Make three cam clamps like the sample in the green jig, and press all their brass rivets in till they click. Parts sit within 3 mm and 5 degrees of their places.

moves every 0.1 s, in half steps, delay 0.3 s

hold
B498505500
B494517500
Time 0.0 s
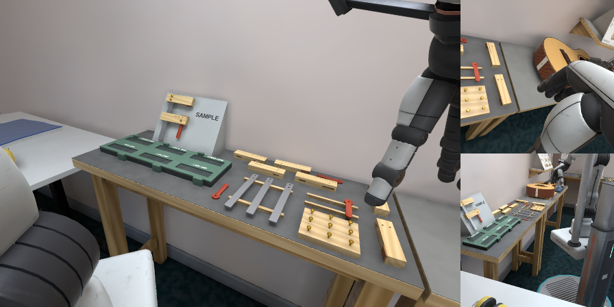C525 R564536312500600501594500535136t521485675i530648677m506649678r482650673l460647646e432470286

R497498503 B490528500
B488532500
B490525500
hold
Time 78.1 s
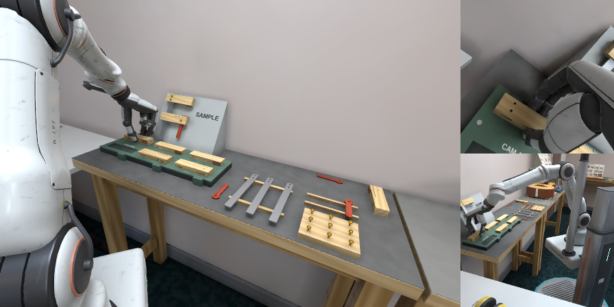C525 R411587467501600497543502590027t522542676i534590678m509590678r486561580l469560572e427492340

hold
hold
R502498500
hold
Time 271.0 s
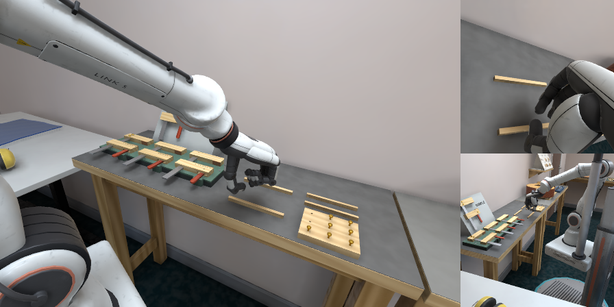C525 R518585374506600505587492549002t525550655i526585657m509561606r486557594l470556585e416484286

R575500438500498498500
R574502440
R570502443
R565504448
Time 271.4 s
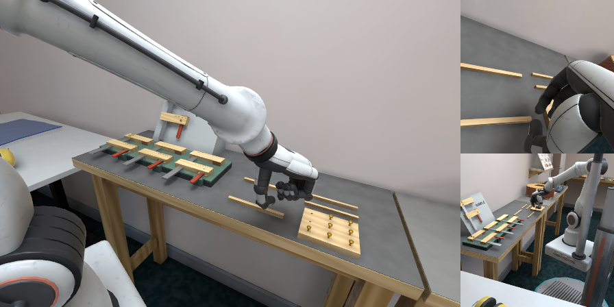C525 R535585360506600505586492550002t525550655i526585657m509561606r486557594l470556585e418482295

R546504462
R530502474
R515500488
hold
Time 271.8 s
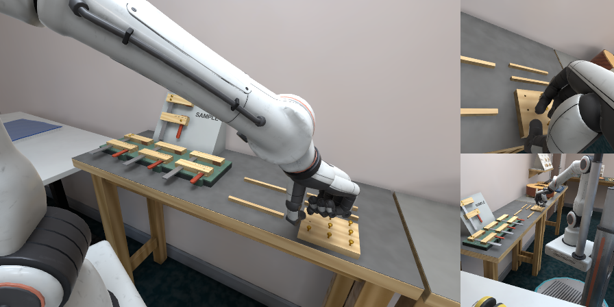C525 R550586349506600506586492551002t524550655i526585657m509561606r486557594l470556585e428481301

hold
R498498500500500498500
hold
hold
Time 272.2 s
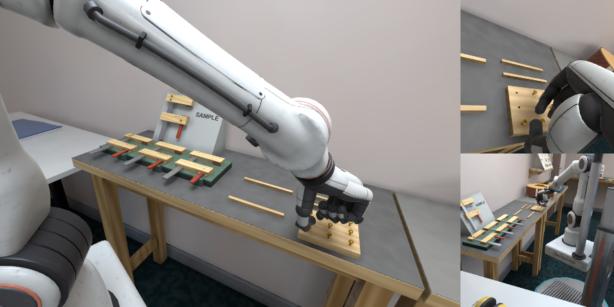C525 R553586346507600505586492551002t525550655i526585657m509561606r486557594l470556585e431481302

R498504500
R497510503500500498500
R495520505
R493528506501500498500
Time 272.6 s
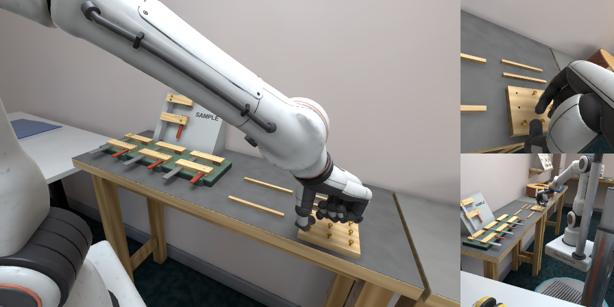C525 R553586346507600505586491551002t525550655i526585657m509561606r486557594l470556585e431481302

R497528505
R499526502
R498520500
R500512498
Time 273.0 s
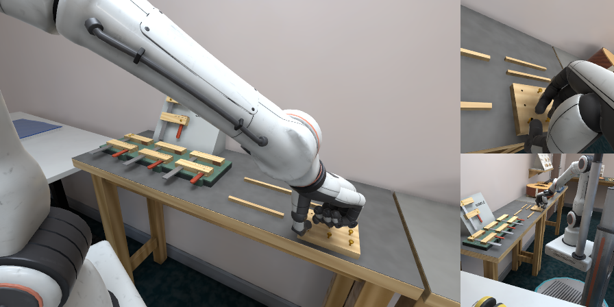C525 R552591348509599506585490551002t525550655i526585657m509561606r486557594l470556585e432480302

hold
hold
Ri500499500
Rt499503500i500496500
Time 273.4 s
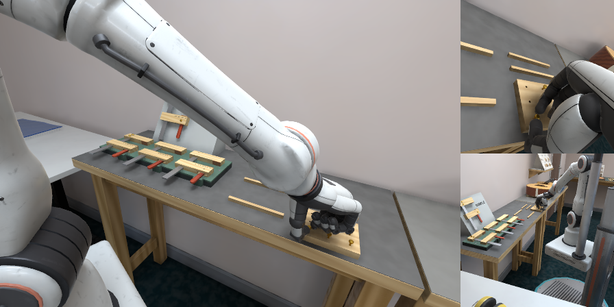C525 R552594348509599506585489551001t525550654i526585657m509561606r486557594l470556585e434480303

hold
Ri500496500
R498502500t500498501i500499500
Rt501500499i501498498m500500499r500500499l500500499
Rt501504498i501494497m500500496r500500496l500500497
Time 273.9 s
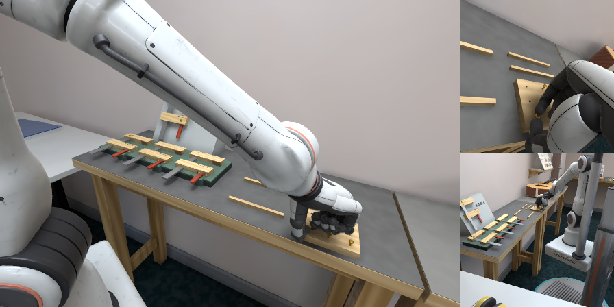C525 R552594348509599506585489551000t524553654i526582657m509561606r486557594l470556585e434480303

Rt501507497i501492496m500499495l501500496
Ri501493497m500500495r500500496l501501496
Rt501507497i501493497m500500495r500500496l501501496
R500500500t501505499i501496499m500500495r500501496
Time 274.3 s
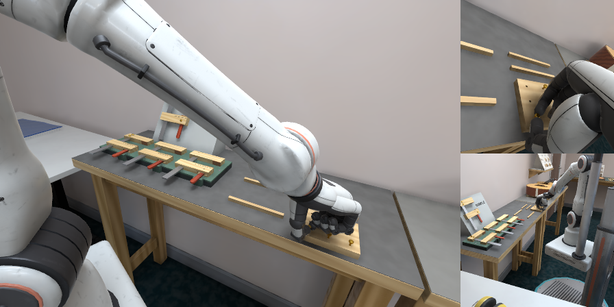C525 R552595348509599506585489551000t524553653i526580656m509561603r486557591l470556583e434480303

Rt501502500i500498500m500500496r500501496l500501497
Rm500500496r500501496l500501497
Rt501503499i501496498m500500496r500501496l500501497
R500496500t501505498i501495497m500500496r500501496l500501497
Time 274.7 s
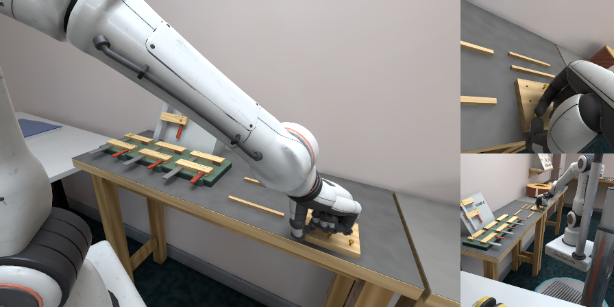C525 R552595348509599506585489551000t524554653i526579656m510561597r486557587l470557578e434480303

R500490500t501506498i501494497m500501497l500501497
R500484498t500504499i500496498m500501497r500501497
R498480499t500502499i500498499m500502498r499502498
R495480505
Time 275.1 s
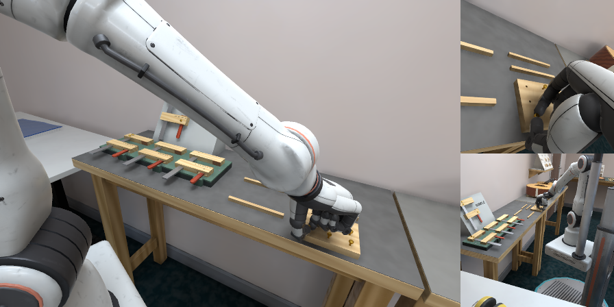C525 R552594348509599506585490551000t525554653i526579656m510561592r486558582l469558574e434480303

R493484514
R486484526t501503499i501497499r500501500
R476478537
R463470551t501504499i501496499
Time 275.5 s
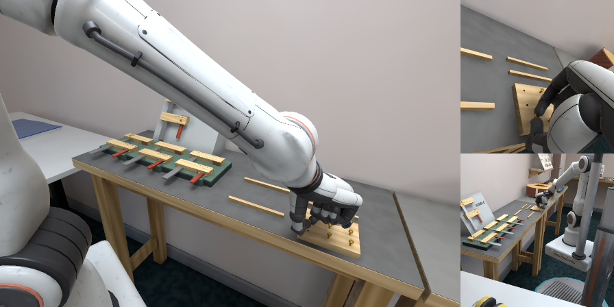C525 R551590349509599506585489551000t524553654i526580656m510563589r485560580l469559573e431481302

R452468562t501505498i501495498
R440472565t501506498i501494497
R431476563t501507497i501493496
R424484558r500501499
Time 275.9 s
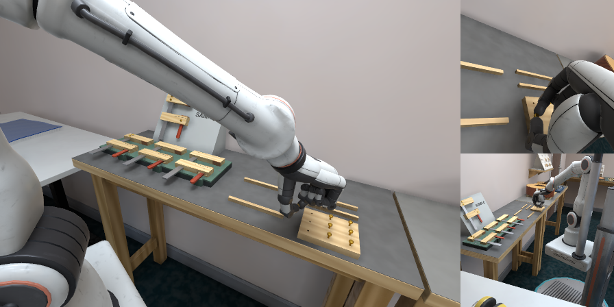C525 R545585358509599505585489551000t525554654i526580657m510563589r486560580l469559573e426481300

R418492558t501508497i501492496
R413498555
R410500554501500504500l500501500
R408502554
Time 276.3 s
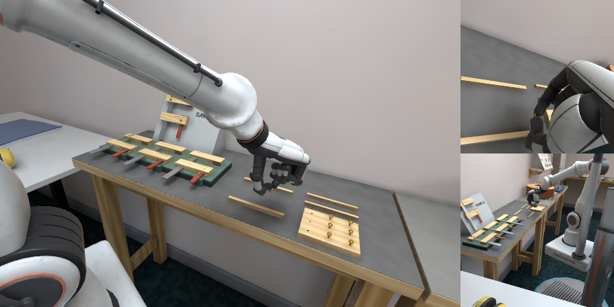C525 R529581371510599505585489551000t525554654i526579656m510563589r486561580l469559573e419482293

R410502554
R410502552
R412502551
R412504551500498506500
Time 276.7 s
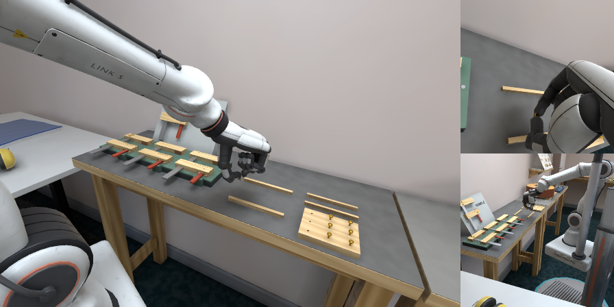C525 R509580383510599505586489550000t525555654i526579656m510563589r486561579l468560572e417485283

R412504553
R414502553
R412502551
R411504549
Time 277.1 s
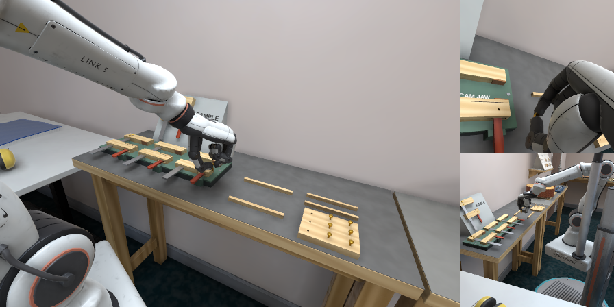C525 R490580394509599505586489551000t525555654i526579656m510563589r486561579l468560572e425485278

R412504551
R412502553
R414502551
R411502549
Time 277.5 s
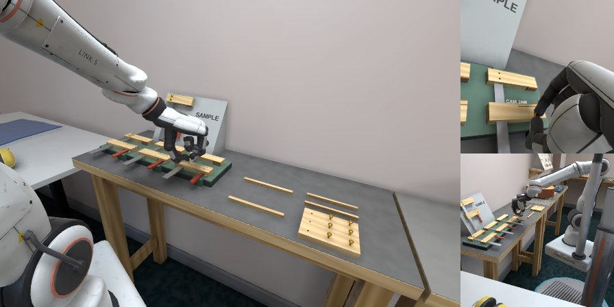C525 R470581406509599505586489551000t525555654i526579656m510563589r486561579l468560572e433483283

R414502551
R414504551
R412504551
R414504551
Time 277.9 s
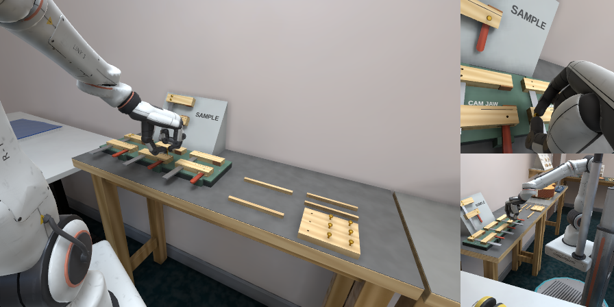C525 R451580417509599505586490551000t525555654i526579656m510563589r486561579l468560572e436481296

R412506551
R420510549
R423512548
R436512541
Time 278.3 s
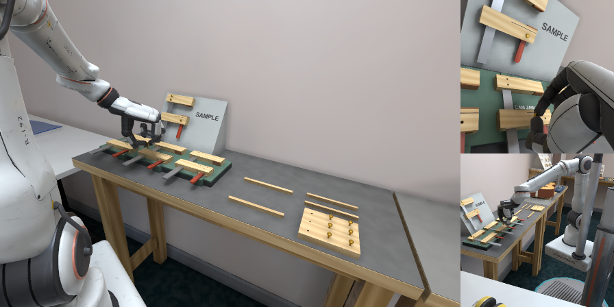C525 R431581429509599505586490551000t525555654i526579656m510563589r486561579l468560572e432481312

R445512535
R463508524
R477506516
R489502507
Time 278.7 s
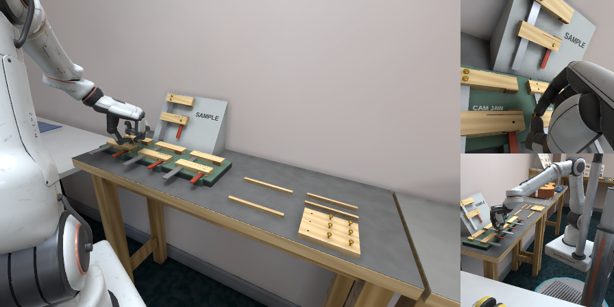C525 R415584439509600504586490551000t525555654i526579656m510563589r486561579l468560572e425484326

Rt501506497i501495498m500501499
Rt500503498i500497499
Rt500503499
Rm500500501r499500500l501499500
